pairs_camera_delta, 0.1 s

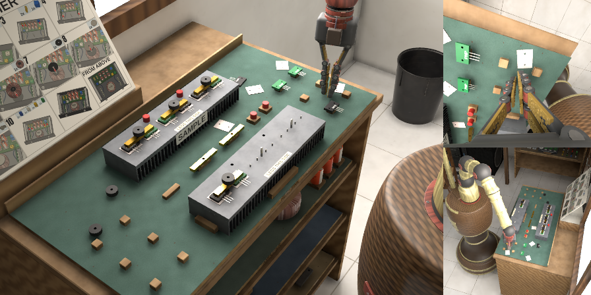R 262 -148 1431, -3 85 53, 95 19 -25, 4. Base. Camera 890, -2 -74 -67

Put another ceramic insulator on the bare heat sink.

position x=+0 y=+4 z=+4 grip=+3
